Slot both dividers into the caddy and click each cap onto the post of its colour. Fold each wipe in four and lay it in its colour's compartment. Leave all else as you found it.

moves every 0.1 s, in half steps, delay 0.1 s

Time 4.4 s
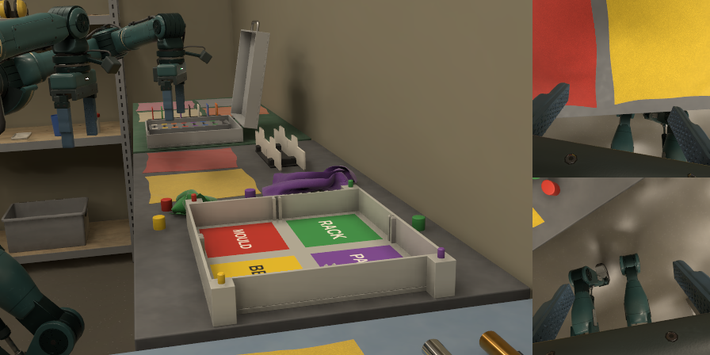C514 R408559554500600500489500401110e374515489 L441563648501600500490500400110e390520704

hold
B504500502
B513501509
B526502517
B538504525
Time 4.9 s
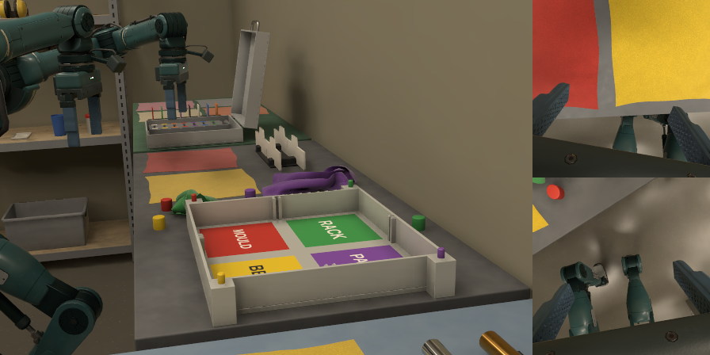C514 R414559557500600500492500400110e382515490 L444562652501600500493500400110e393520706

B549505532
B556506538
B561506541
B563506542
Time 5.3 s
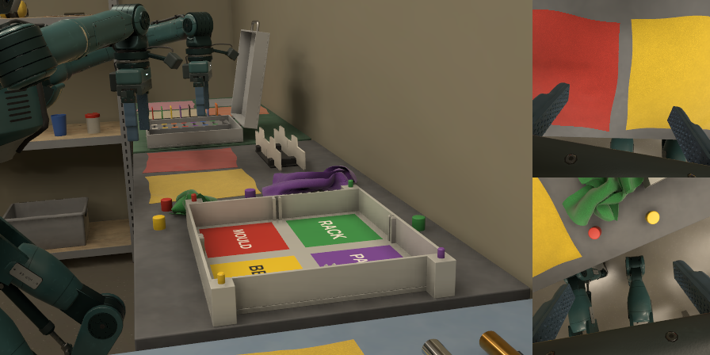C514 R442559568500600500503500400110e417515499 L462563666501600500504500400110e405520714

B562506541
B558506539
B552505534
B542504528
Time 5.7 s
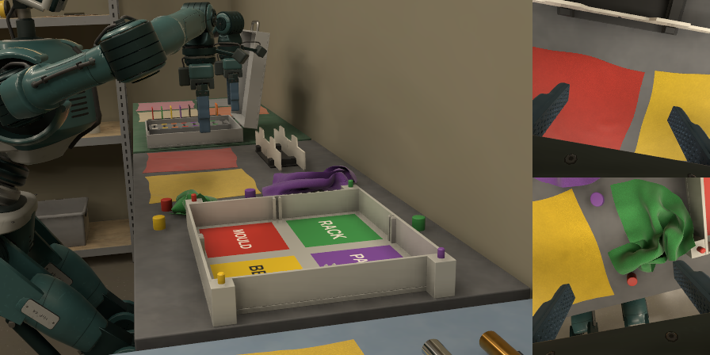C514 R471560584500600500514500401110e454515512 L479563684501600500515500401110e416520725

B531503521
B518502513
hold
hold
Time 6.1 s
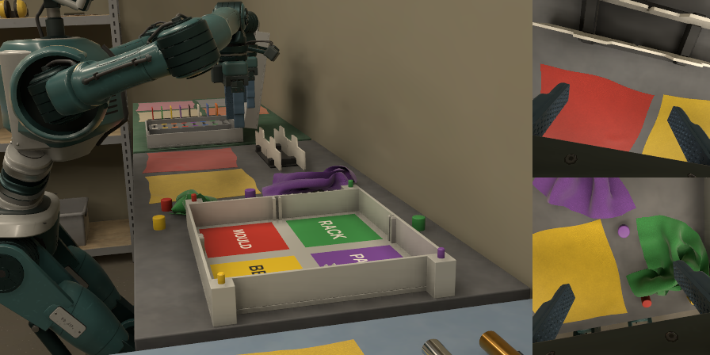C514 R481560591499600500519500402110e467515519 L485563691501600500520500402110e420520729

hold
hold
hold
hold
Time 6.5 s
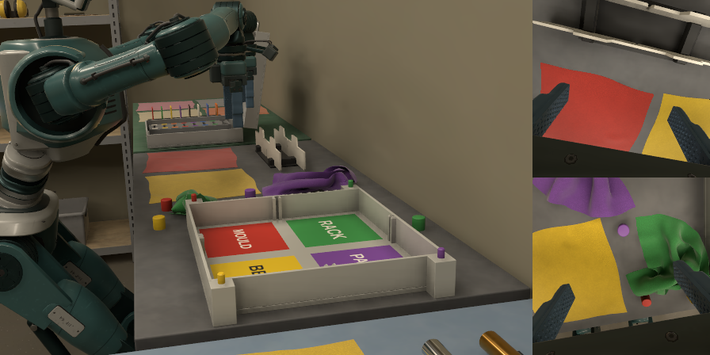C514 R480560591500600500519500402110e466515518 L484563690501600500519500402110e420520729

L504500500500508500497
L511502498500516500491
L517506497500524500500
L521506497500530500485
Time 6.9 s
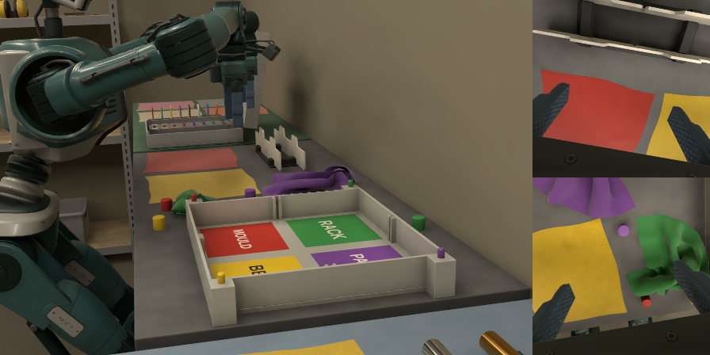C514 R480559591500600500519500402110e466515518 L486563690501600500508500400110e421521728

L524506497500534500500
L524504497500534500480
L521506497500534500500
L521506497500534500491
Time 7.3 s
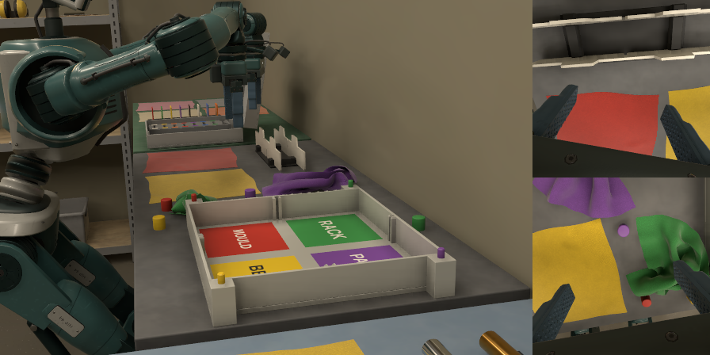C514 R480559591500600500519500402110e466515518 L491565690500600500483500401090e425522725

L524506497500536500500
L524506497500534500494
L524506497500534500500e515498486
L522504498499534498494e513496487
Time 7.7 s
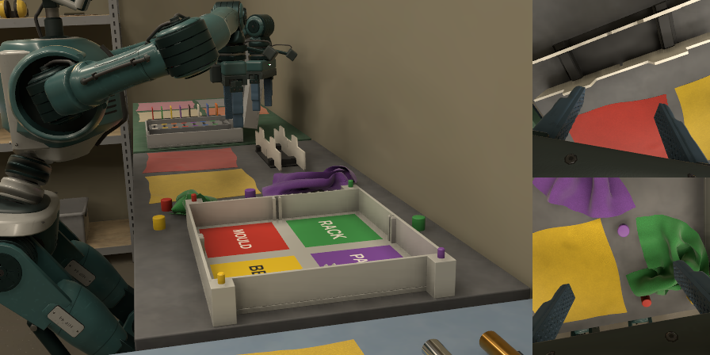C514 R480559591500600500519500402110e466515518 L496566689500600500458500409078e429522722

L521504497499534498500
L523506495500534500494
L524506497502534499500
L524506497502534499494
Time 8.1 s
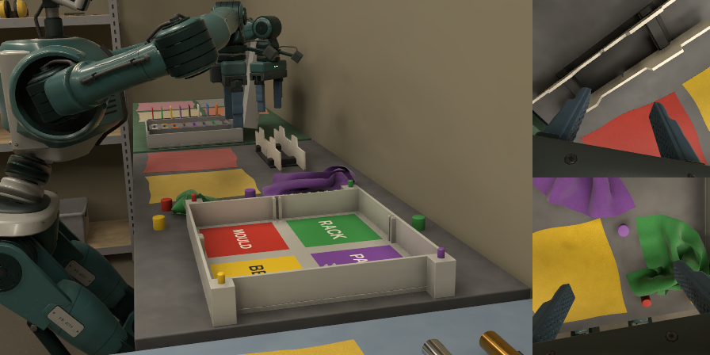C514 R480559591500600500519500402110e466515518 L501567688500600500436500423066e433523719

L524504497500534500500
L524506497500534500495
L522506498500534500500
L521506497500534500494
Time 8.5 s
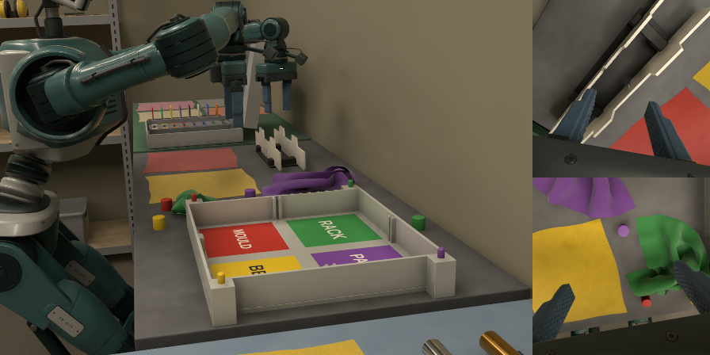C514 R480559591500600500519500402110e466515518 L506568688500600500418500442055e437524715

L523504495500534500500
L524504497500536500494e517498478
L524506497500536500500e513494478
L522508498501532497497e513500483
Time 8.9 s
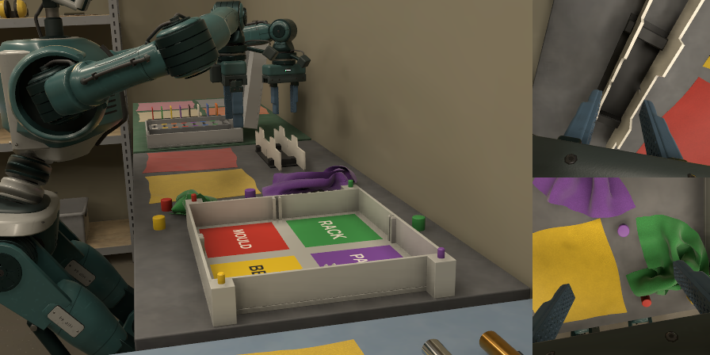C514 R480560591500600500519500402110e466515518 L511570687499600500406499466043e440524710

L518522499499526498500
L512540497500520500500
L506548499
L503544501
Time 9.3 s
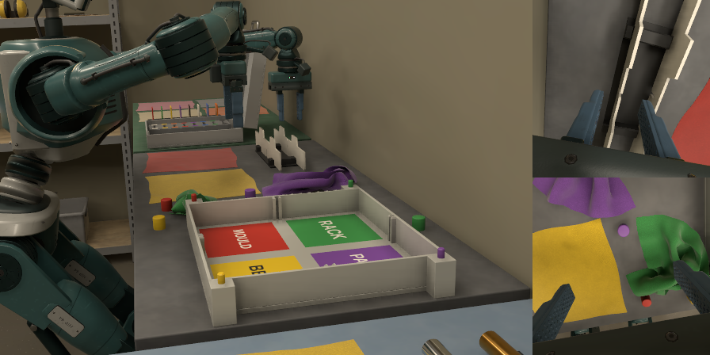C514 R480559591500600500519500402110e466515518 L514577686500600500402500480040e442527708

L500526500500500500500
L500508500
hold
hold
L497510499500500500496
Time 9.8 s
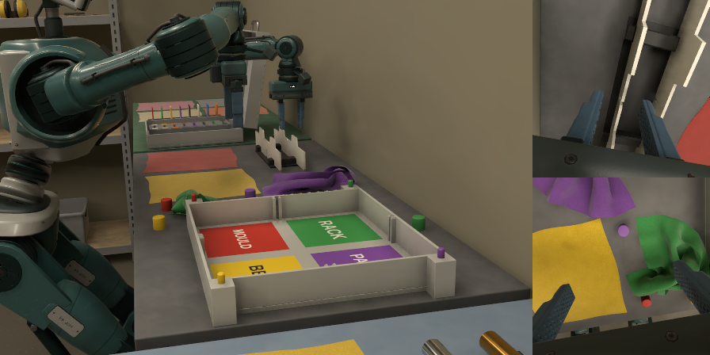C514 R480559591500600500519500402110e466515518 L514580686500600500402500480040e442529709

L495522499500500500490
L495536499
L495544499
L496548498
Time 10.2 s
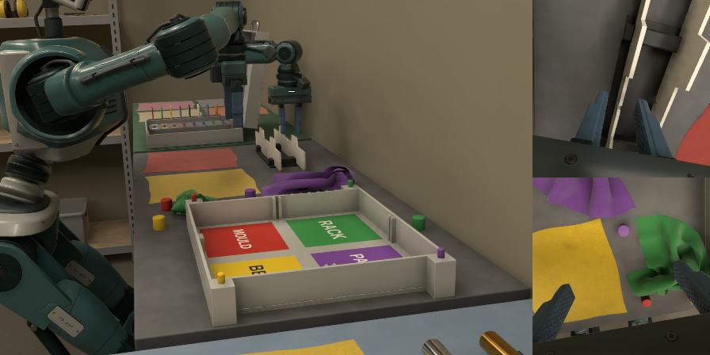C514 R480559591500600500519500402110e466515518 L513586686500600500402500480030e442533710

L498546501
L500538500
L500528500e500506500
L500514500
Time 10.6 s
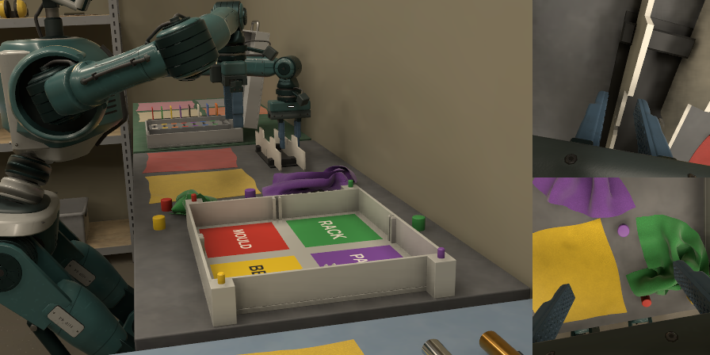C514 R480559591500600500519500402110e466515518 L513595686500600500402500480030e442536710

L500504500
hold
hold
L500498500500500500470
hold
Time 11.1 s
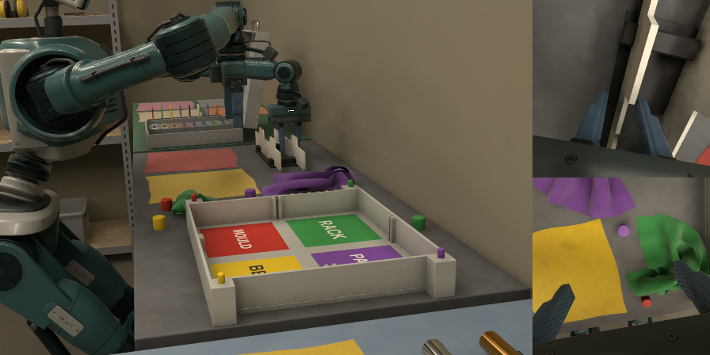C514 R480560591500600500519500402110e467515518 L513596686500600500402500480030e442536710

hold
hold
hold
hold
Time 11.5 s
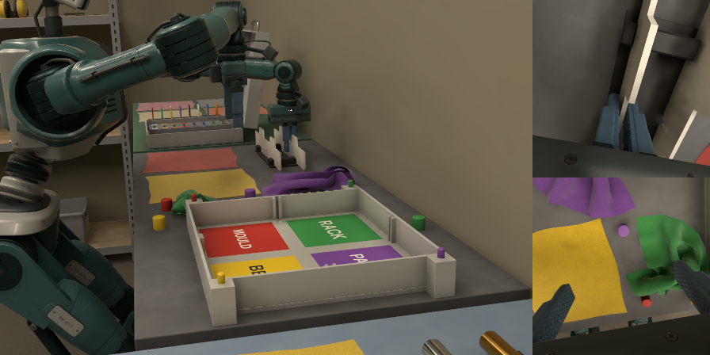C514 R480559591500600500519500402110e467514518 L513596686500600500402500480004e442536710

hold
hold
R498502489500498500500 L500484500
R497504479500496500500 L500466500
R494506466500492500500 L500444500
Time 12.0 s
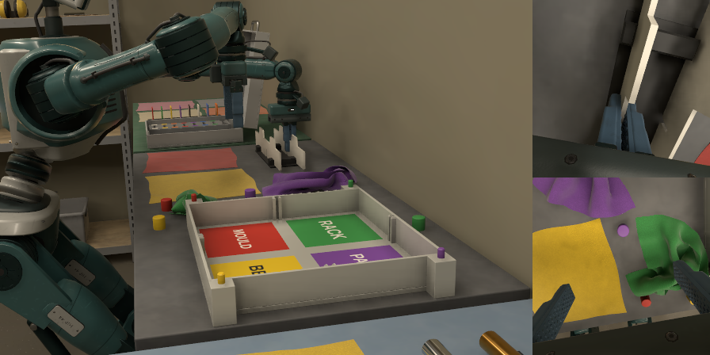C514 R480560589500600500520500402110e466515516 L513594686500600500402500480003e441535710

R495508456500490500500 L500432500
R494510455500490500500 L500426500
R493510453500490500500 L500428496
R493510453500490500500 L496440486
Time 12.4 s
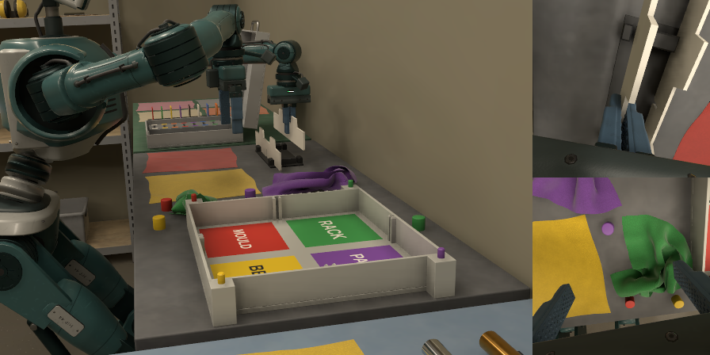C514 R478562580500600500527500404110e461519507 L513579686500600500402500480003e441528710

R493510453500490500500 L492452472e499470491
R493510453500490500500 L488472453
R494508452500490500500 L483486440
R494508452500490500500e465506465 L482496431
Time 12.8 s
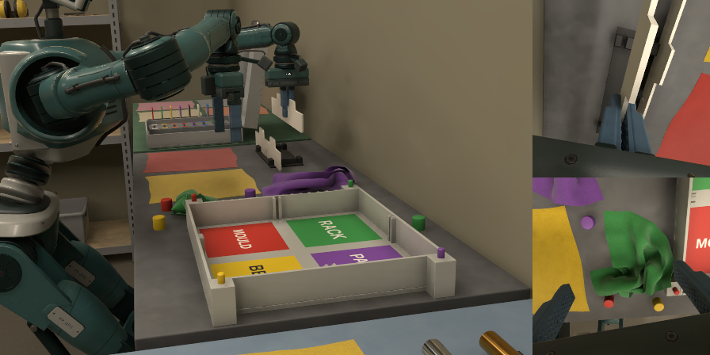C514 R477564570500600500534500406110e454523499 L511571678500600500402500480003e442524708

R493510453499490498500 L481498430
R494510455499490498500 L480500428
R494508455498490501500 L480502428
R494506464498492501500 L482500427
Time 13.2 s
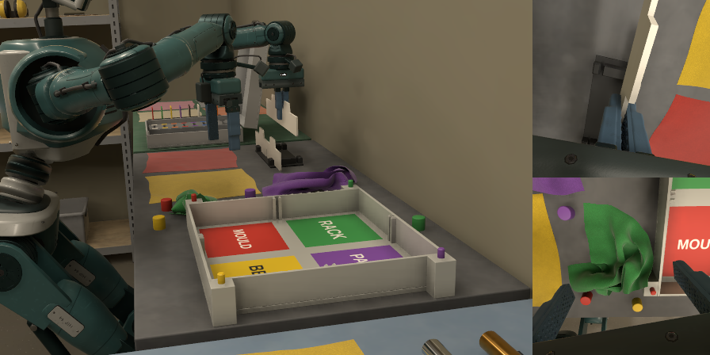C514 R475566560501600500541500409110e446525491 L507570663500600500402500480003e444524704

R495506473500494500500 L480500428
L480500428e513492471
R500500496 L480500428e516490465
R500500500 L480500428
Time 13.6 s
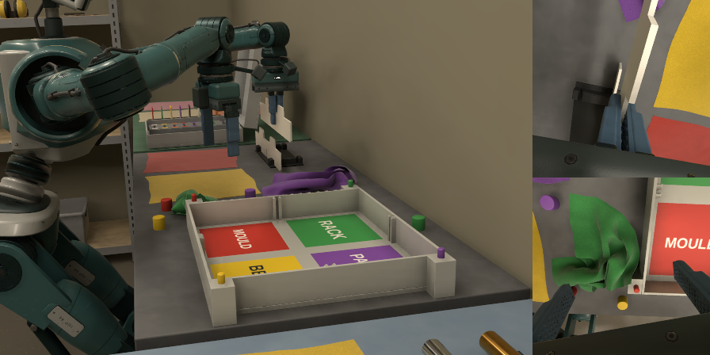C514 R475567555500600500545500411110e443527489 L502570647500600500402500480003e448522697

L481500430
L483498429
L480498428
L480500428
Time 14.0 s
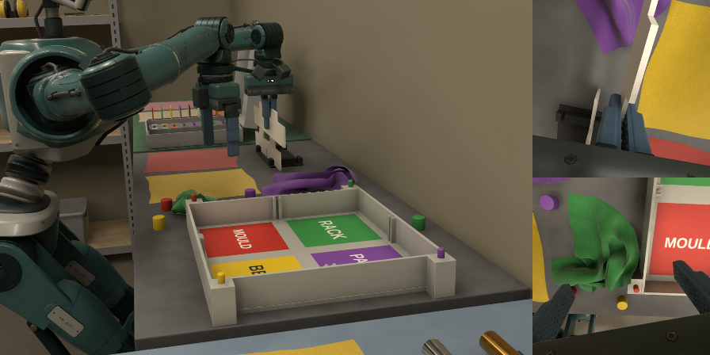C514 R475567555500600500545500410110e443527489 L498570632500600500402500480003e451522688

L480500428e512492451
L483500429e509490450
L482498431
L485500444
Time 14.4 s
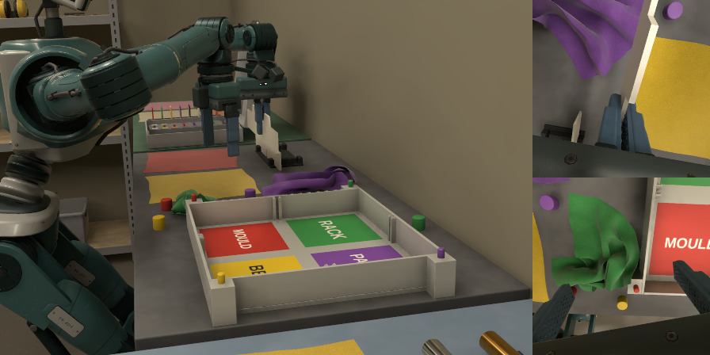C514 R475567555500600500545500410110e443527489 L494570616500600500402500480003e453521678

L490500460
L495500480
hold
hold
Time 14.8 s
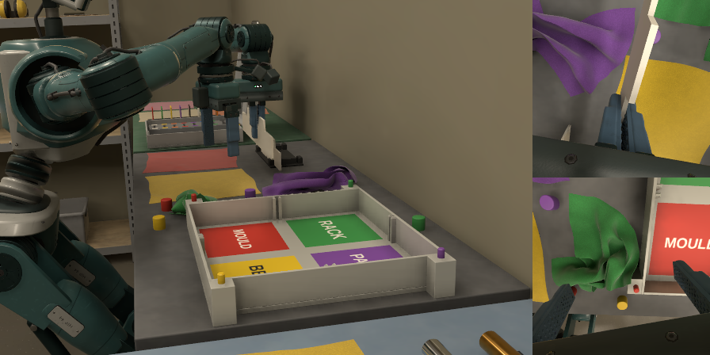C514 R475567555500600500545500410110e443527489 L492570608500600499402500480003e454521673

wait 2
B499497500
B499494500
L499500498502500499500 B500491500
B500488500
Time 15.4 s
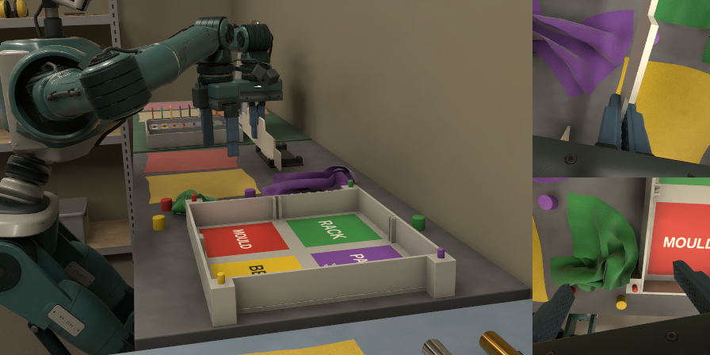C514 R475567554500600500545500410110e443527487 L492570607500600499402500480003e454521671

B500485500
B500482500
B500480500
B500477500
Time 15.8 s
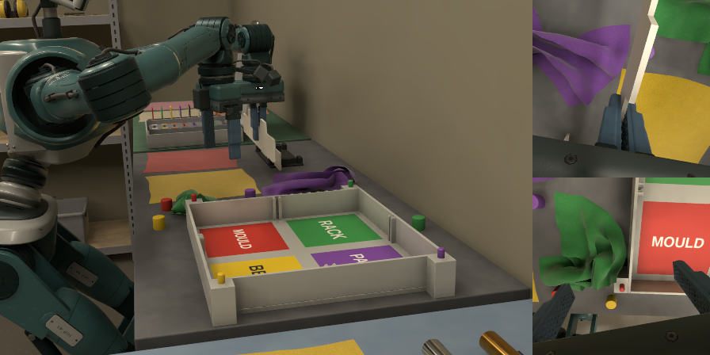C514 R476567547500600500545500410110e445527479 L493570600500600500402500480003e456521664

L500498500 B500475500
B500472500
B499470500
B499469500
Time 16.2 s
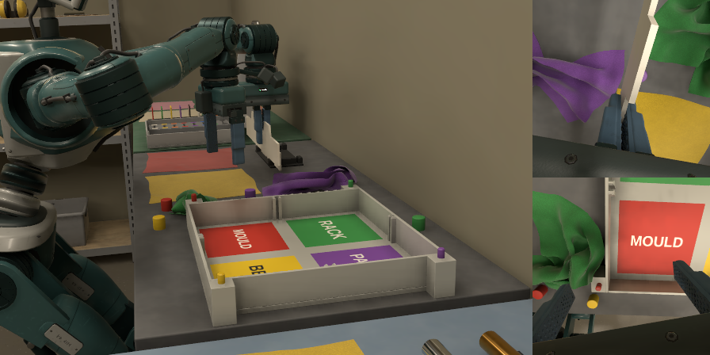C514 R478567536500600500545500410110e447527468 L496570589500600500402500480003e458521652

B500467500
B500465500
B500463500
B499463500
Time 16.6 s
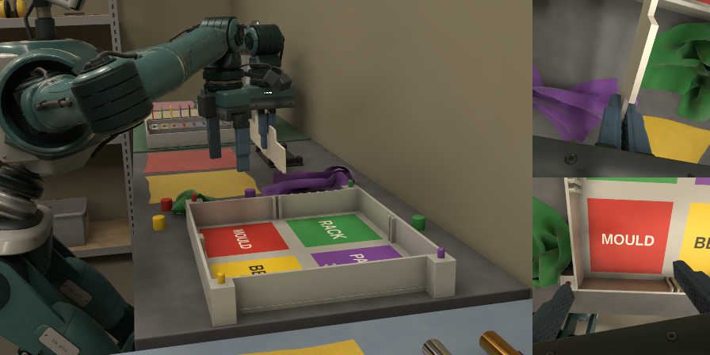C514 R481567521500600500545500410110e450527453 L498570574500600500402500480003e461521637

L500500500 B499462500
B500461500
B500461500
B500461500
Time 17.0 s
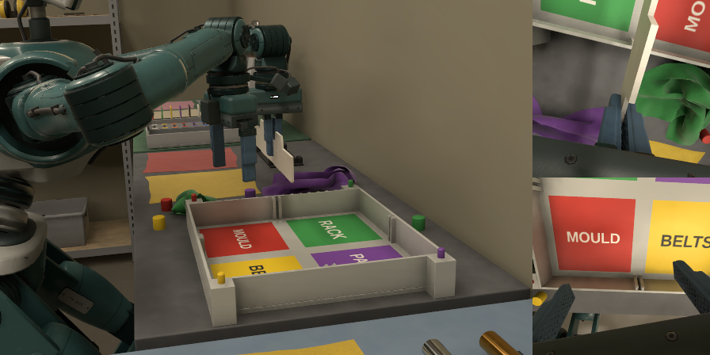C514 R484567505500600500545500410110e453527436 L501570558500600500402500480003e464521621

B499461500
B499461500
B500462500
B500462500
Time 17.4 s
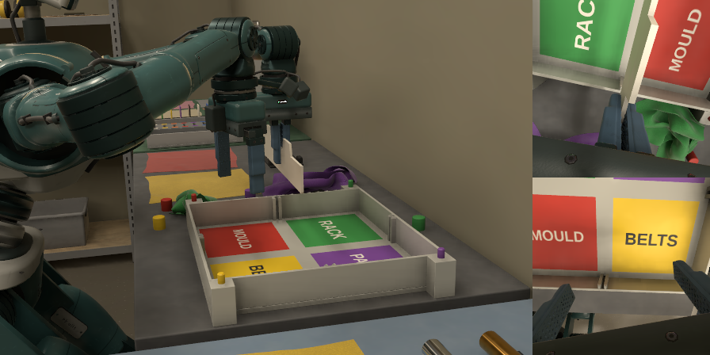C514 R487567488500600500545500410110e456527420 L504570541500600500402500480003e467521604

B500463500
B499464500
B499465500
B500468500
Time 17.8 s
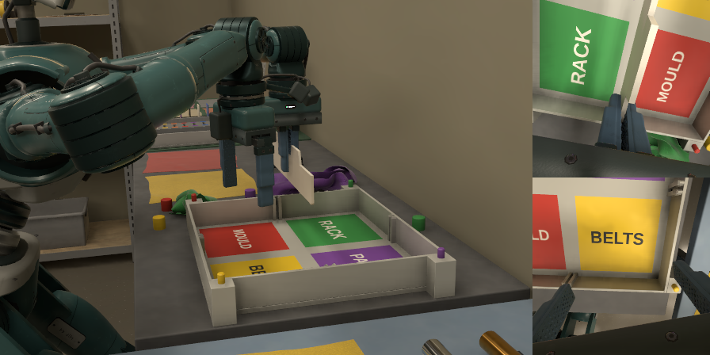C514 R490567472500600500545500410110e459527404 L507570525500600500402500480003e470521588

B500470500
B500471500
B500473500
B500476500
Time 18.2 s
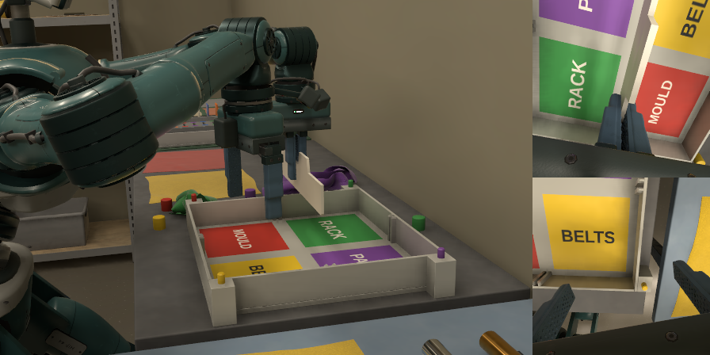C514 R493567459500600500545500410110e461527392 L510570512500600500402500480003e472521576

B499479500
B499481500
B500484500
B500487500
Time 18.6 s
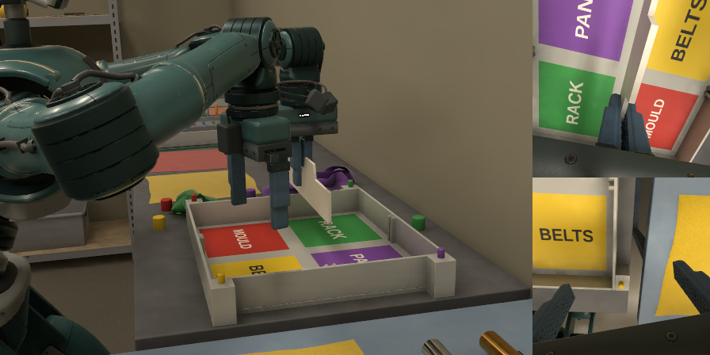C514 R494567450500600500545500410110e463527383 L511570503500600500402500480003e474521568

B500490500
B500492500
hold
B500499500
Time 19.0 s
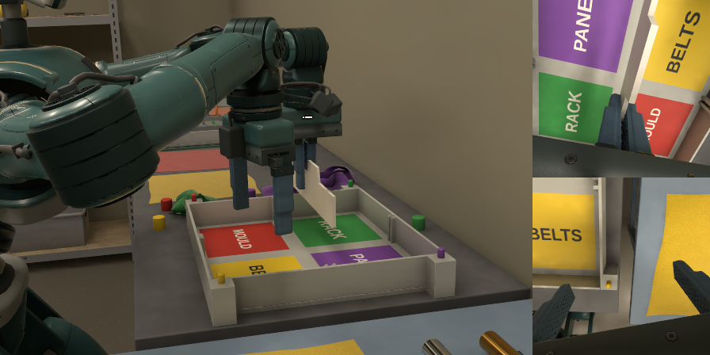C514 R495567446500600500545500410110e463527380 L512570499500600500402500480003e474521564

hold
hold
hold
L500506500
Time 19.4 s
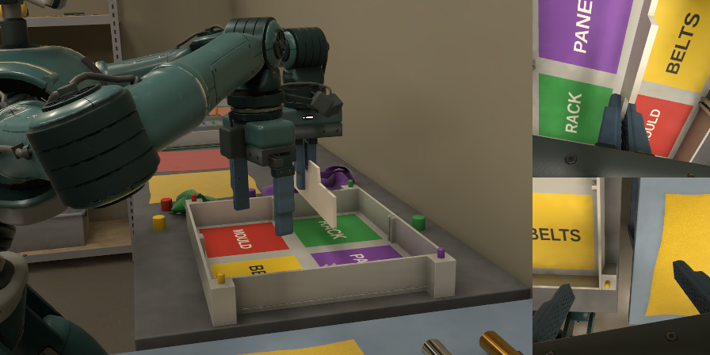C514 R495567446500600500545500410110e463527380 L512570499500600500402500480003e474521564

L497514499
L495526499
L495532499
L496534500
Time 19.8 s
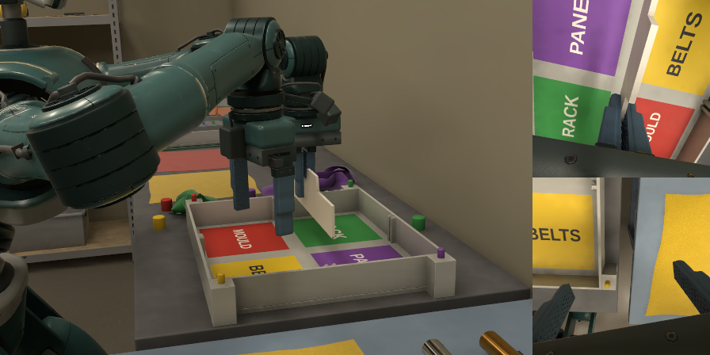C514 R495567446500600500545500410110e463527380 L511575499500600500402500480003e475524565

L495532499
L496524498
L497518499
hold
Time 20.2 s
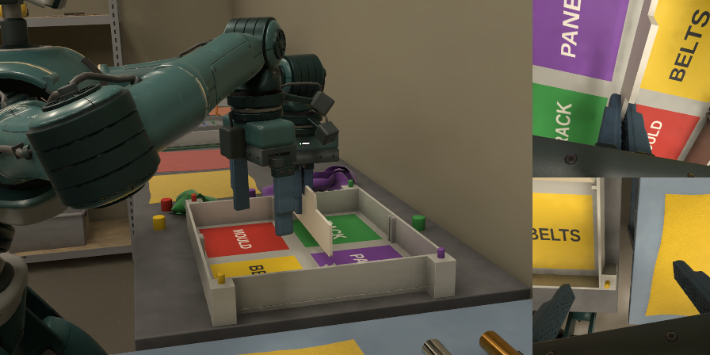C514 R495567446500600500545500410110e464527380 L511581499500600500402500481003e475527565

L500502500
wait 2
L500502500
L501506502
L501510502
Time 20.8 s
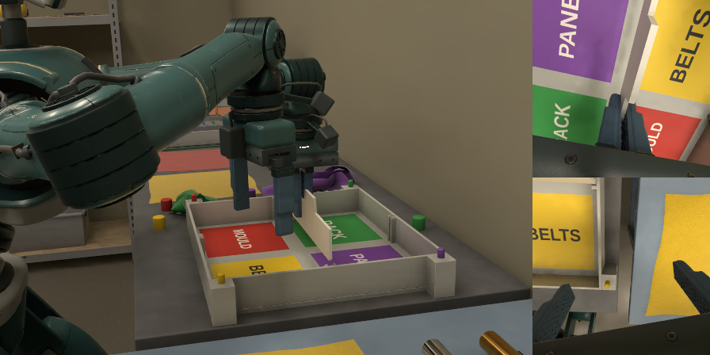C514 R495567446500600500545500410110e464527380 L511582499500600500402500480003e475527565

L501510502
L500510500
L500512500
L500512500
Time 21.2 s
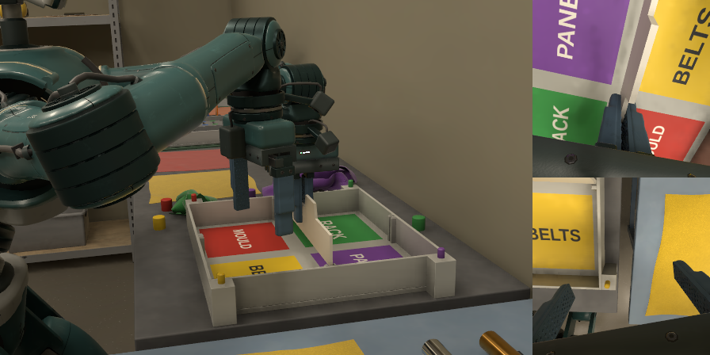C514 R495567446500600500545500410110e463527380 L511584499501600499402500480003e475529566

L500514500
L499510498
L500506500
L500502500
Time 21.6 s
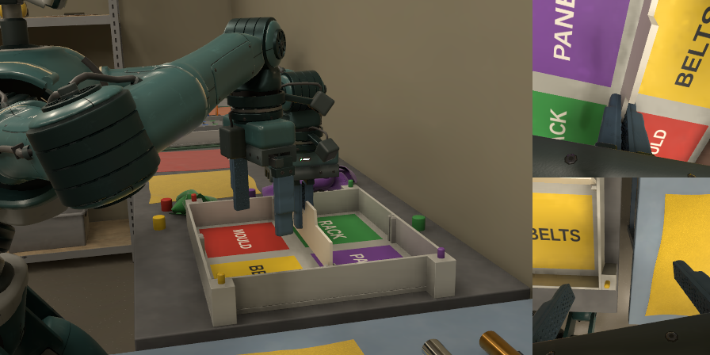C514 R495567446500600500545500410110e464527380 L511587499500600500402500480003e475530566

hold
hold
L500504500
L500510500
L500516500
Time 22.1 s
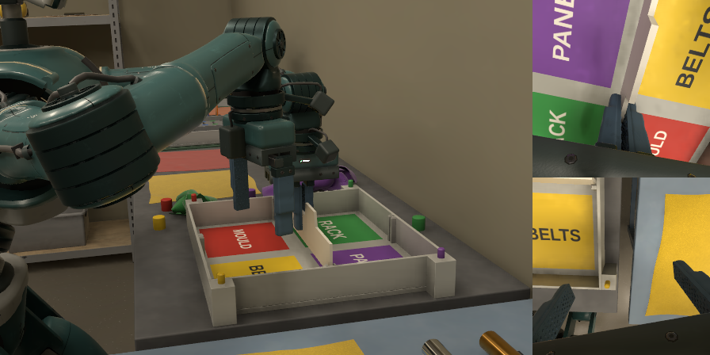C514 R495567446500600500545500410110e464527380 L511588499500600500402500480003e475531566

L500520500
L500522500e500506500
L500522500e500506500
L500518500e500506500
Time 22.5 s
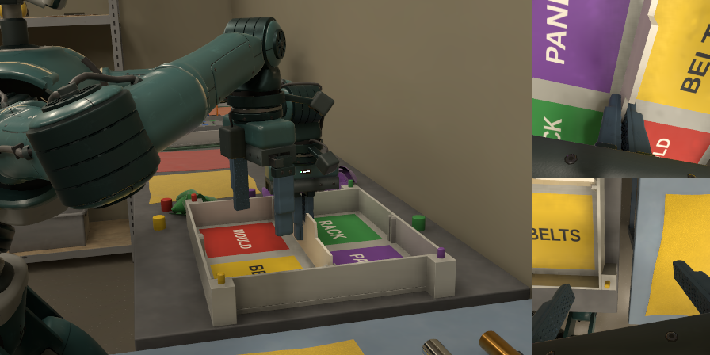C514 R495567446500600500545500410110e464526380 L511592499500600500402500480003e475533566

L500512500e500506500
L500506500e501502497
hold
hold
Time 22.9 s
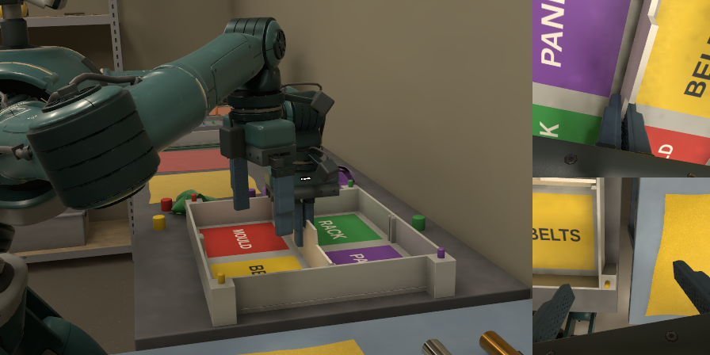C514 R495567446500600500545500410110e464527380 L511594499500600500402500480003e475533565

hold
L500504500
L500508500
L498510501
L498508501
